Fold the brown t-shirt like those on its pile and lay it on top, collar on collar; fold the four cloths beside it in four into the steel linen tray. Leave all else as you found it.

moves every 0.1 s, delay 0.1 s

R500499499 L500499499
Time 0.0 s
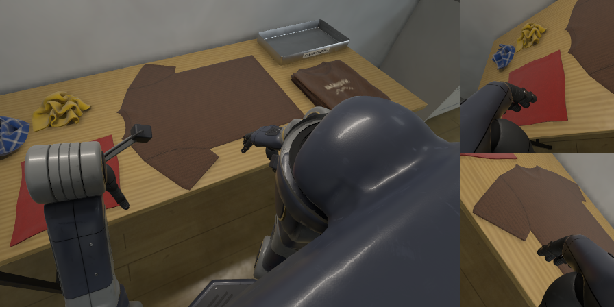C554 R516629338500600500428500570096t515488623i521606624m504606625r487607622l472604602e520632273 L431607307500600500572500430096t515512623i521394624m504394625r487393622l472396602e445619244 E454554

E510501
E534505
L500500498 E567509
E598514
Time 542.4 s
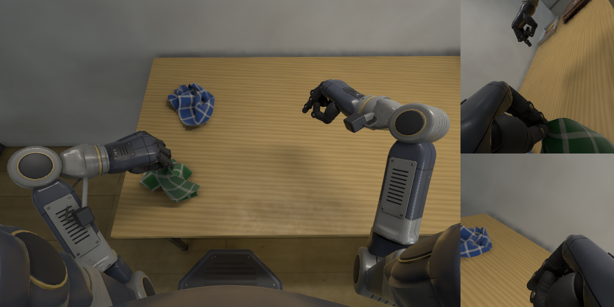C560 R544611345461588525476464590000t521544581i518548625m506544574r490540566l478539559e569627252 L458618314531591528415540466000t519451623i522443628m507454625r488453621l473452609e442630243 E500560

L520473513503503492500
L520473514503503491500
L520472513502504491500e481498519
L520472513502503492500
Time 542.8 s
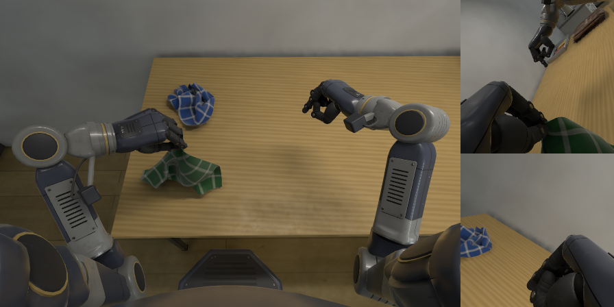C560 R544611345461588525476464590000t521544581i518548625m506544574r490540566l478539559e569627252 L467606320543585530419551472000t519451623i522443628m507454625r488453621l473452609e435630252 E500560

L519472512503503492500
L519471511503503492500
L518471511502503493500
L518470511502503494500
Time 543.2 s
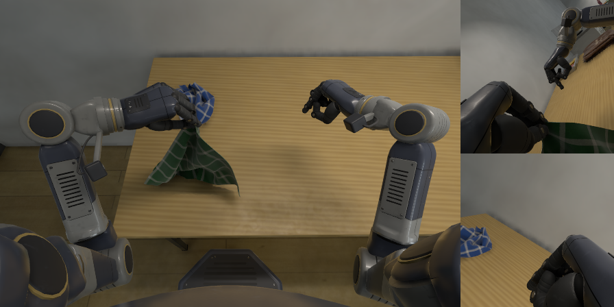C560 R544611345461588525476464590000t521544581i518548625m506544574r490540566l478539559e569627252 L476593326554579530424560477000t519451623i522443628m507454625r488453621l473452609e429627262 E500560

L518469510502502493500
L517470510502502493500
L517470510503503493500
L517469510502503493500
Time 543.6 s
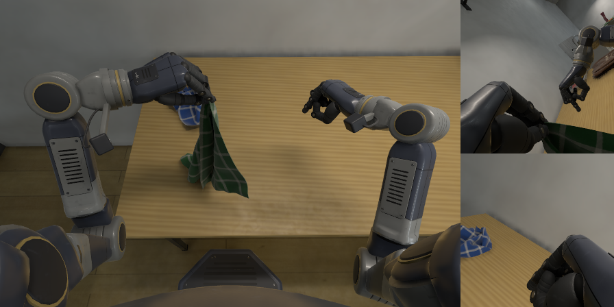C560 R544611345461588525476464590000t521544581i518548625m506544574r490540566l478539559e569627252 L484580331562573529429568482000t519452623i522443628m507454625r488453621l473452609e425623274 E500560

L517469510502502493500
L515472509502502494500
L513475507502502495500
L510480505501501495500
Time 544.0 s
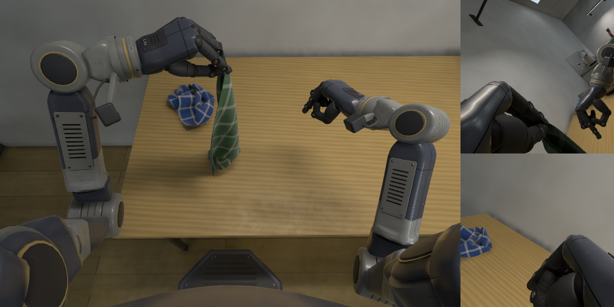C560 R544611345461588525476464590000t521544581i518548625m506544574r490540566l478539559e569627251 L492567335569567528434574486000t519451623i522442628m507454624r488453621l473452609e425617284 E500560

L507485503501501496500m498508495
L503492501
hold
hold
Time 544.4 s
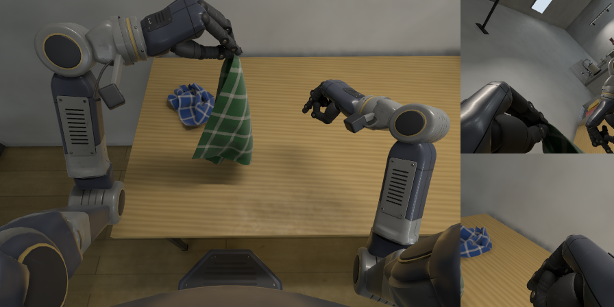C560 R544611345461588525476464590000t521544581i518548625m506544574r490540566l478539559e569627251 L494562337572563528437577488000t519451623i522443628m506455624r488453621l473452609e425616287 E500560

hold
Ri499501500
Rt499501508i499509503m500500504r500500501
Rt498492529i499528505m499501520r500498513l501498506
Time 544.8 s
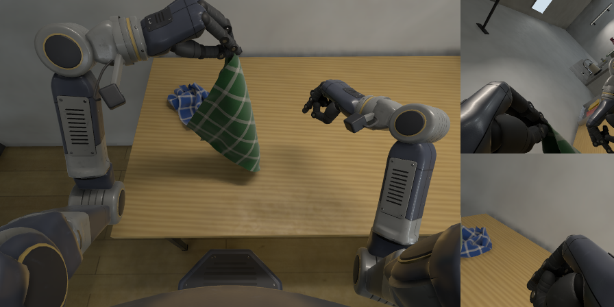C560 R544611345461588525476464590000t521544581i517547624m506544575r490540566l478539559e569627251 L494562337572563528437577488000t519451623i522442628m506456624r488453621l473452609e425616287 E500560

Rt495468542i501546503m498528544r499508537l500501527
Rt495449533i502543499m498554544r498544553l497525546
Rt496454515i504532496m499553528r498561541l493555540
Rt498471501i503517496m500536508r499552517l494559517
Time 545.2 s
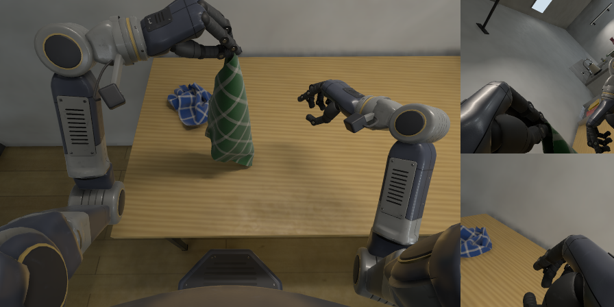C560 R544611345461588525476464590064t516507625i518593627m504580623r488562616l476548599e569627251 L494562337572563528437577488000t519451623i522442628m506456623r488453621l473452609e425616287 E500560

Rm500517500r500530500l497542496
Ri501503499r500513498l501516494
Rl501506497
hold
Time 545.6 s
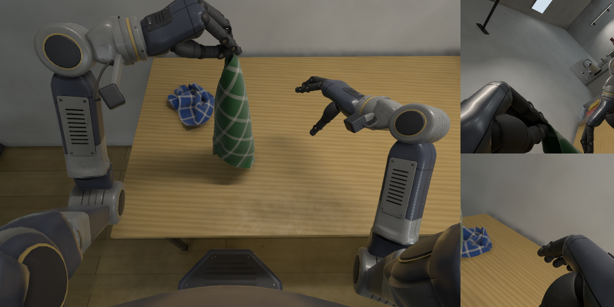C560 R544611345461588525476464590096t515488623i521605624m504605625r488605622l472601604e569627251 L494562337572563528437577488000t519451623i522442628m506456623r488453621l473452609e425616287 E500560

Rm500501500l500501500
hold
Rl500501500
Rl500502499
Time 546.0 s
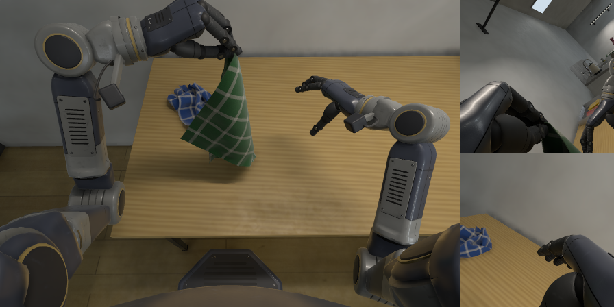C560 R544611345461588525476464590096t515488623i521605624m504606625r488606622l472602603e569627251 L494562337572563528437577488000t519451623i522442628m506456623r488453621l473452609e425616286 E500560

hold
L500499499
hold
hold
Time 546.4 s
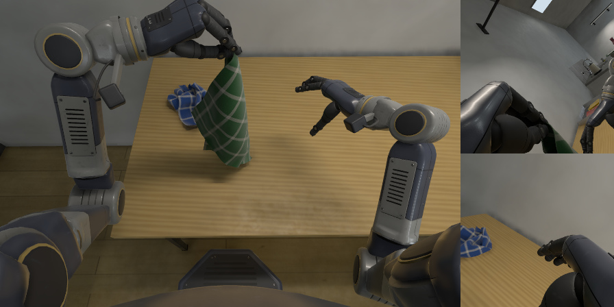C560 R544611345461588525476464590096t515488623i521605624m504606625r488606622l472604602e569627251 L494562337572563528437577488000t519451623i522443628m506456623r488453621l473452609e425616287 E500560

hold
hold
hold
hold
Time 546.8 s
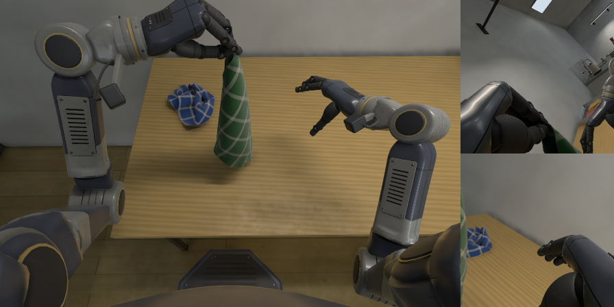C560 R544611345461588525476464590096t515488623i521605624m504606625r488606622l472604602e569627251 L494562337572563528437577488000t519451623i522443628m506457623r488453621l473452609e425616287 E500560

hold
hold
hold
hold
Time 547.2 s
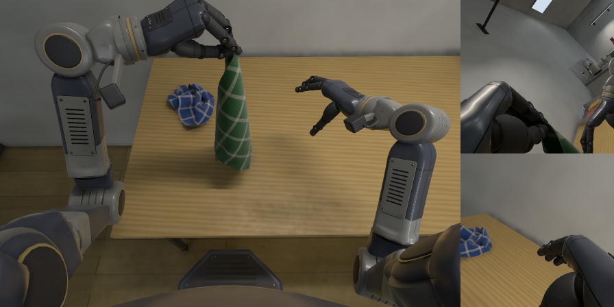C560 R544611345461588525476464590096t515488623i521605624m504606625r488606622l472604602e569627251 L494562337572563528437577488000t519451623i522442628m506457623r488453621l473452609e425616287 E500560

hold
hold
hold
hold
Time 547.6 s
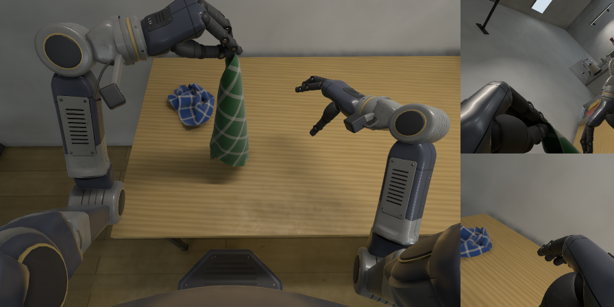C560 R544611345461588525476464590096t515488623i521605624m504606625r488606622l472604602e569627251 L494562337572563528437577488000t519450623i522442628m505457623r488453621l473452609e425616287 E500560

hold
hold
hold
hold
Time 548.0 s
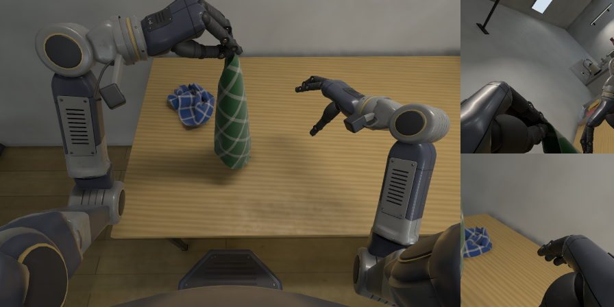C560 R544611345461588525476464590096t515488623i521605624m504606625r488606622l472604602e569627252 L494562337572563528437577488000t519451623i522442628m505457623r488453621l473452609e425616287 E500560

hold
hold
hold
hold
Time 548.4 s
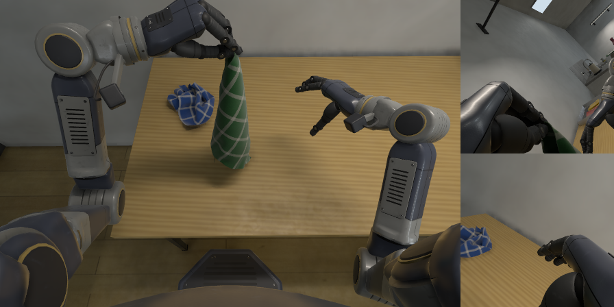C560 R544611345461588525476464590096t515488623i521605624m504606625r488606622l472604602e569627251 L494562337572563528437577488000t519451623i522442628m505457623r488453621l473452609e425616287 E500560

hold
hold
hold
hold
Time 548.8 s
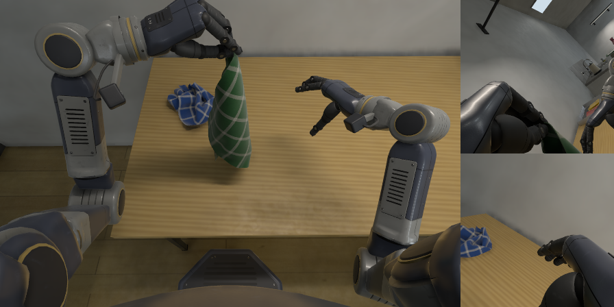C560 R544611345461588525476464590096t515488623i521605624m504606625r488606622l472604602e569627251 L494562337572563528437577488000t519451623i522442628m505457622r488453621l473452609e425616286 E500560

hold
hold
hold
hold
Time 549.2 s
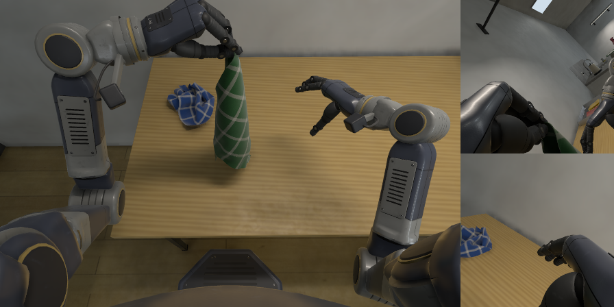C560 R544611345461588525476464590096t515488623i521605624m504606625r488606622l472604602e569627252 L494562337572563528437577488000t519451623i522442628m505458622r488453621l473452609e425616287 E500560

hold
R498500498501499498500t500506501i500490501m500493500r500493500l500495503 L500499500500498500500
R496501496502497497500t500511501i500484501m500488500r500488500l500491505 L500499502500495500500
R493501495503495495500t500514501m500488500r500488500l500491505 L500500503500492499500
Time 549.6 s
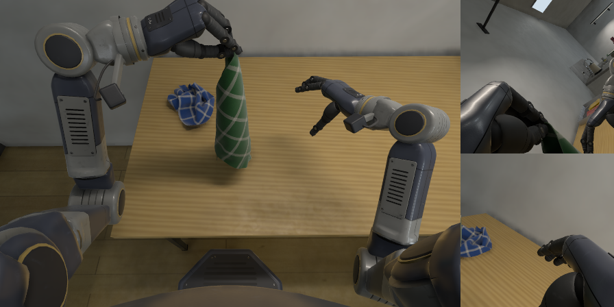C560 R544611345462589526474463589094t515492624i521599625m504603625r488602622l472602604e569627251 L494562337572563529438577486000t519451623i522442628m505458622r488453621l473452609e425616286 E500560

R492502494504494493500t500513500i500489500m500488500r500488500l500490504 L501499504500490498500
R490503493505493492500t500512500i500488500m500488500r500488500l500489503 L501499506500488498500
R490503492506493492500t500512500i500488500m500488500r500488500l500487501 L501500507499487499500
R489503492506492491500t500512500i500488500m500488500r500488500l500491500 L502500507499487499500
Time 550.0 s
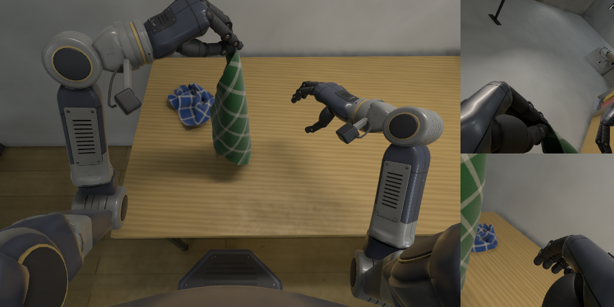C560 R540612342469591528462461584062t515508624i521582625m504587625r488586622l473585610e566628250 L495562341567562540442578476000t519451623i522442628m505458622r488453621l473452609e427618284 E500560

R489504492506492491500t500511500i500489500m500488500r500488500 L502499507500486498500
R489504492506492491500t500510500i500495500m500488500r500489500l500492499 L501499507500486498500
R489504492506492492500t500507500i500496500m500495500r500495500l500497500 L501499507500486498500
R490503492506492491500t500503500m500496500r500496500l500497500 L502500507499486498500
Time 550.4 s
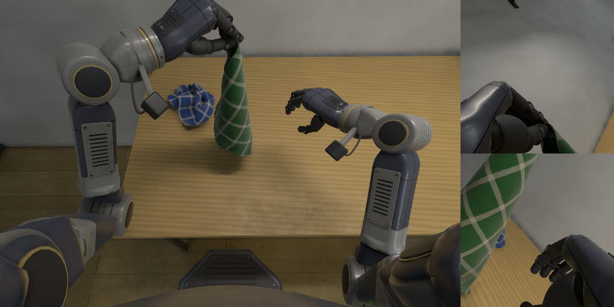C560 R536614340477592533447460575035t515521624i521571625m504572625r488572622l473575609e562629247 L495562345559561552450579464000t519451623i522442628m505458622r488453621l473452609e430620282 E500560

R489503492505492491500t500499500i500499500m500499500l500498500 L502500507500487499500
R489504492505492491500t501506498i500496499m500497499 L502499507500487499500
R489504492506492491500t500502500i500499500m500499500 L502499507499486498500
R490504492506492492500t500505499i500497500m500499500 L502499507499486498500
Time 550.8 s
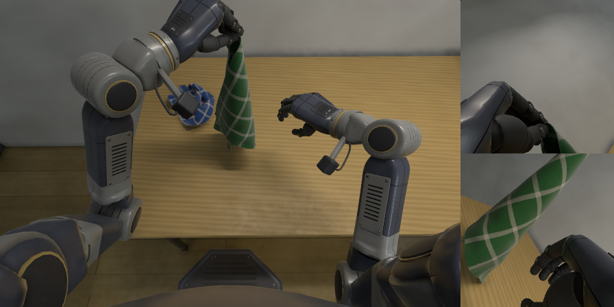C560 R532616337485591539433462564029t515525624i521568625m504569625r488570622l473573609e557630245 L496562349549561563460579454000t519451623i522442628m505458622r488453621l473452609e435621281 E500560

R490504492506492492500t501509498i500495499m500498499 L501499508500486499500
R489503492506492491500t500499500i500501500m500500501 L501500508500486499500
R489504492505492491500t500496501m500501500 L502500507500486499500
R489504491505492491500m500501501 L502499508500486499500
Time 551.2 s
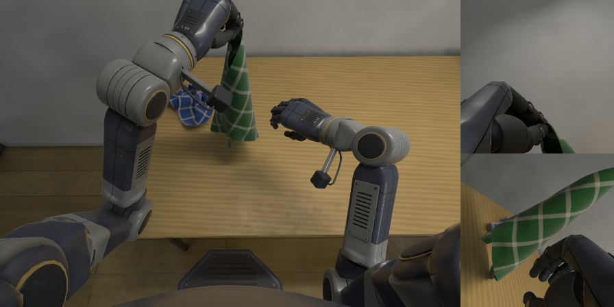C560 R528617334492589545422466552023t516529623i521566625m504569625r488569622l473572609e552630242 L497562353537560571472580446000t519451623i522442628m505459622r488453621l473452609e441621282 E500560

R490504491506492491500 L502499508500486498500
R490504492506492491500 L502499508499486498500
R489504492506492491500 L501499508499486499500
R489504492506492491500 L501499508500487499500
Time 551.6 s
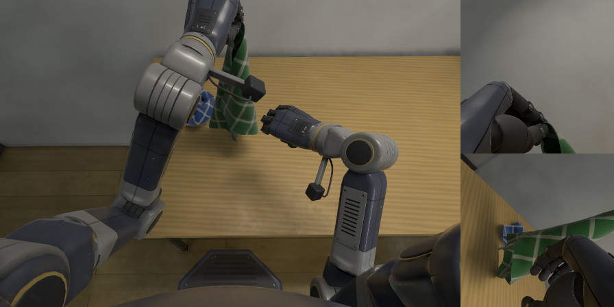C560 R523619331498585552412474539029t515525624i521569625m504569626r488569622l473572609e544630239 L497562357523561576486580441000t519451623i522442628m505459622r488453621l473452609e447619285 E500560

R490504492505493492500 L502500508500487499500
R491504492505493492500 L502499507500487499500e511493510
R492504493505494493500e483497491 L502498506500489499500
R493503494504495494500e486497493 L501499505500491499500
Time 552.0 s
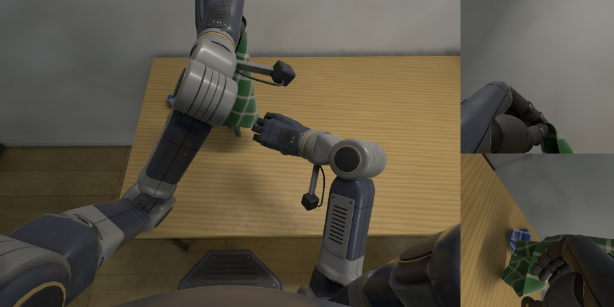C560 R519621329502581559405483527029t515525624i521569625m504569626r488569622l473572609e536629234 L498562361509561579499579439000t519451623i522442628m505459622r488453621l473452609e452616288 E500560

R495501495502496496500e493497496 L501499503500494499500
R497500497501498498500e498499499
L500499499500499500500
R500500499
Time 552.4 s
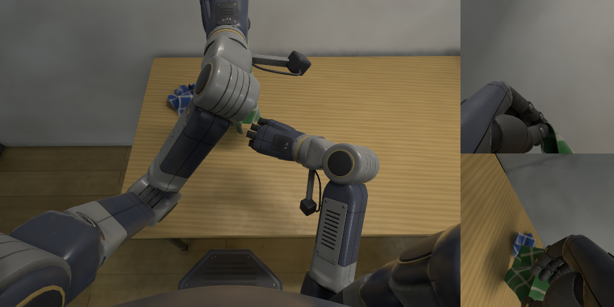C560 R518622328504579562404487523029t515525624i521569625m504569626r488569622l473572609e533628233 L498562362504561579504579439000t519451623i522442628m505459622r488453621l473452609e454615289 E500560

hold
hold
hold
hold
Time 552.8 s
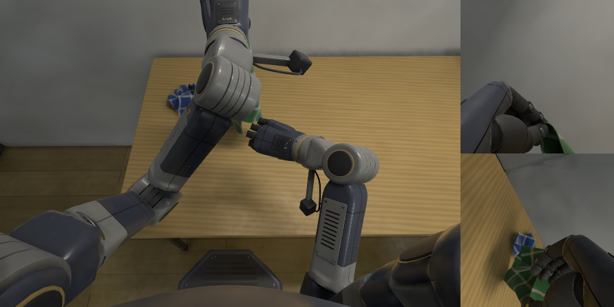C560 R518622328504579562404487523029t515525624i521569625m504569626r488569622l473572609e533628233 L498562363503561579504579439000t519451623i522442628m505459622r488453621l473452609e454615289 E500560

hold
hold
hold
hold
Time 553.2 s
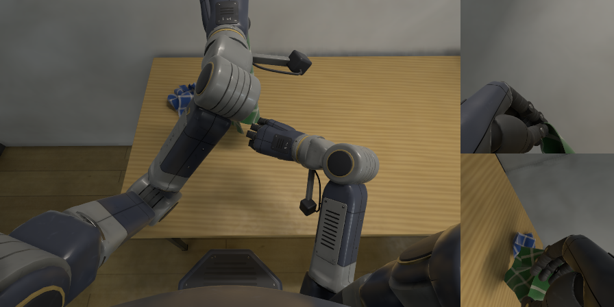C560 R518622328504579562404487523029t515525624i521569625m504569626r488569622l473572609e533628233 L498562363503561579504579439000t519451623i522442628m505459622r488453621l473452609e454615289 E500560

hold
hold
hold
hold
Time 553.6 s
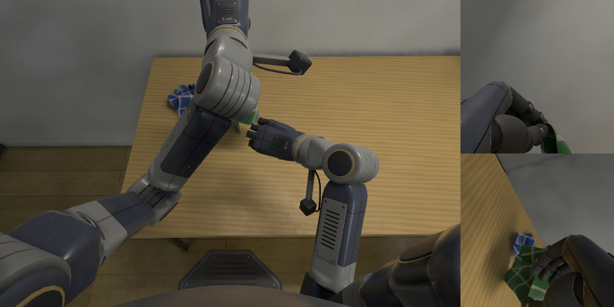C560 R518622328504579562404487523029t515525624i521569625m504569626r488569622l473572609e533628233 L498562363503561579504579439000t519451623i522442628m505459621r488453621l473452609e454615289 E500560

hold
hold
hold
hold
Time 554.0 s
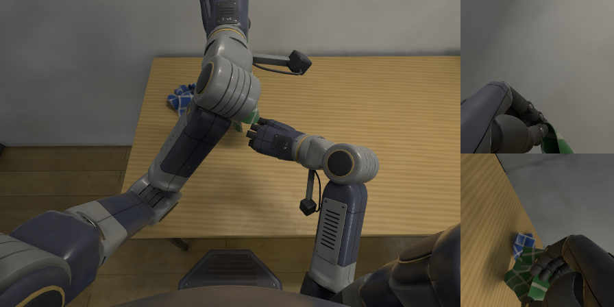C560 R518622328504579562404487523029t515525624i521569625m504569626r488569622l473572609e533628233 L498562363503561579504579439000t519451623i522442628m505459622r488453621l473452609e454615289 E500560

hold
hold
hold
hold
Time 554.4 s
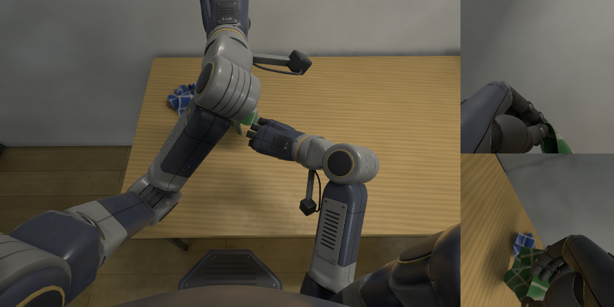C560 R518622328504579562404487523029t515525624i521569625m504569626r488569622l473572609e533628233 L498562363503561579504579439000t519451623i522442628m505459622r488453621l473452609e454615289 E500560

hold
hold
hold
hold
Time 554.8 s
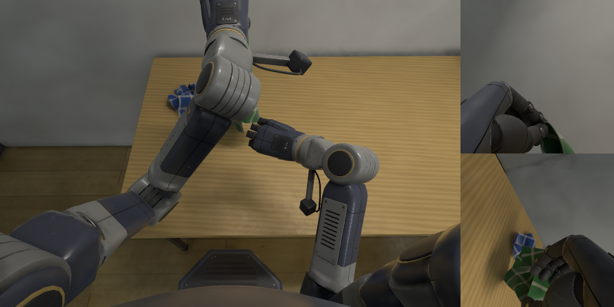C560 R518622328504579562404487523029t515525624i521569625m504569626r488569622l473572609e533628233 L498562363503561579504579439000t519451623i522442628m505459622r488453621l473452609e454615289 E500560

hold
hold
hold
hold
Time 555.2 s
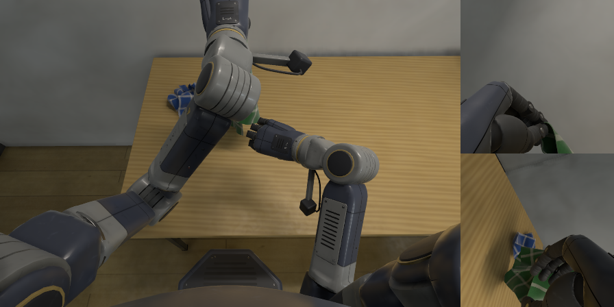C560 R518622328504579562404487523029t515525624i521569625m504569626r488569622l473572609e533628233 L498562362503561579504579439000t519451623i522442628m505459622r488453621l473452609e454615289 E500560

hold
hold
hold
hold
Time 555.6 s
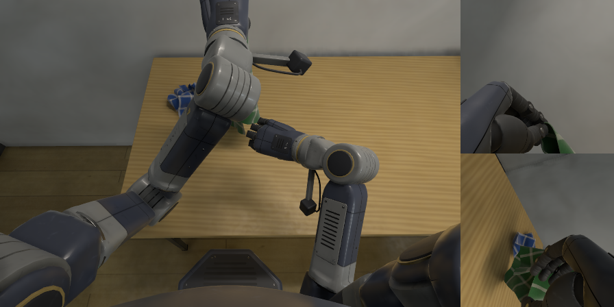C560 R518622328504579562404487523029t515525624i521569625m504569626r488569622l473572609e533628233 L498562363503561579504579439000t519451623i522442628m505459622r488453621l473452609e454615289 E500560

hold
hold
hold
hold
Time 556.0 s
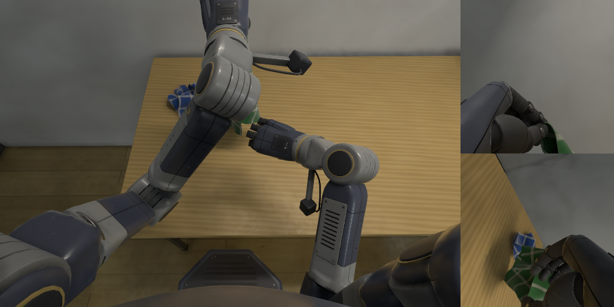C560 R518622328504579562404487523029t515525624i521569625m504569626r488569622l473572609e533628233 L498562362503561579504579439000t519451623i522442628m505459622r488453621l473452609e454615289 E500560

hold
hold
hold
hold
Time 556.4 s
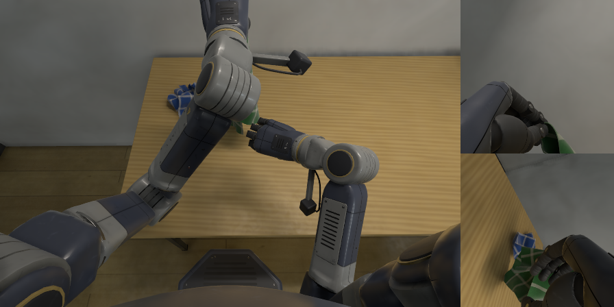C560 R518622328504579562404487523029t515525624i521569625m504569626r488569622l473572609e533628233 L498562363503561579504579439000t519451623i522442628m505459622r488453621l473452609e454615289 E500560

hold
hold
L499500499
hold
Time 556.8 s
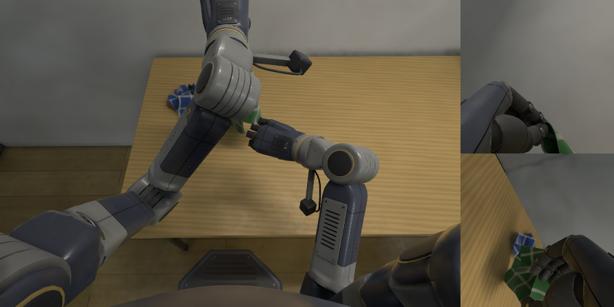C560 R518622328504579562404487523029t515525624i521569625m504569626r488569622l473572609e533628233 L498562363503561579504579439000t519451623i522442628m505459622r488453621l473452609e454615289 E500560

hold
hold
hold
hold
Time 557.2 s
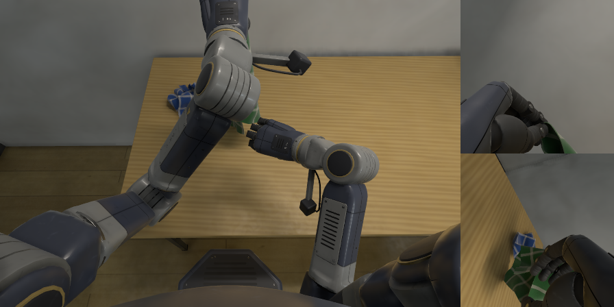C560 R518622328504579562404487523029t515525624i521569625m504569626r488569622l473572609e533628233 L498562363503561579504579439000t519451623i522442628m505459622r488453621l473452609e454615289 E500560

hold
hold
hold
hold
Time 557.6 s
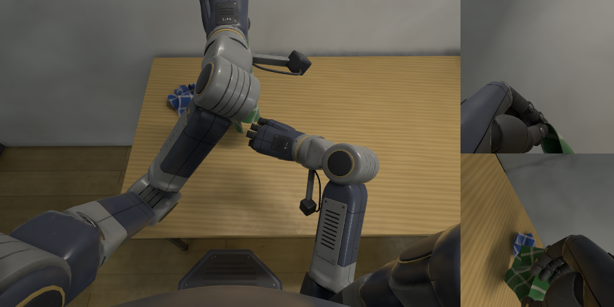C560 R518622328504579562404487523029t515525624i521569625m504569626r488569622l473572609e533628233 L498562363503561579504579439000t519451623i522442628m505459622r488453621l473452609e454615289 E500560

hold
hold
hold
hold
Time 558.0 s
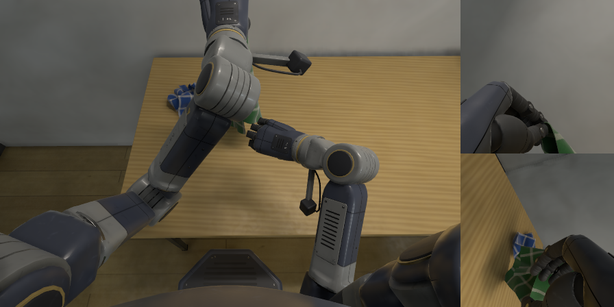C560 R518622328504579562404487523029t515525624i521569625m504569626r488569622l473572609e533628233 L498562363503561579504579439000t519451623i522442628m505459622r488453621l473452609e454615289 E500560

hold
hold
hold
hold
